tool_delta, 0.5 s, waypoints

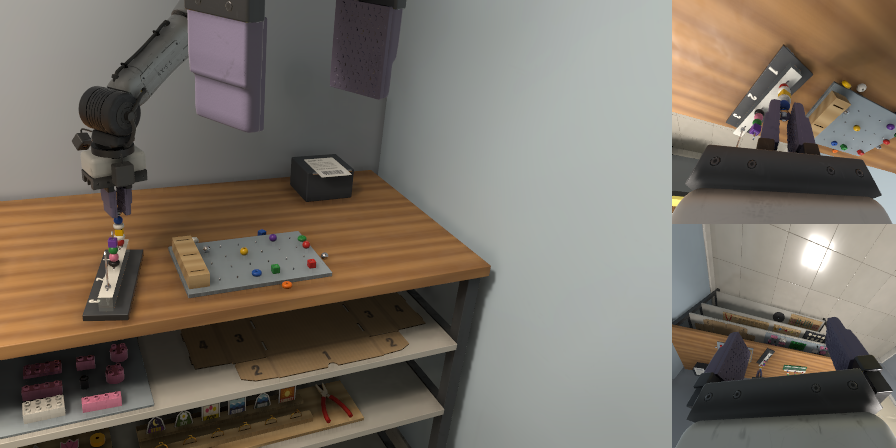R -12 82 342, 0 100 0, -62 0 -78, 94. L -347 492 1033, 0 100 0, 78 0 63, 13. Base. Camera 610, 3 43 90, 100 -8 0

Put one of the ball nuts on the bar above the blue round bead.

R500500500 L499499500500500576487
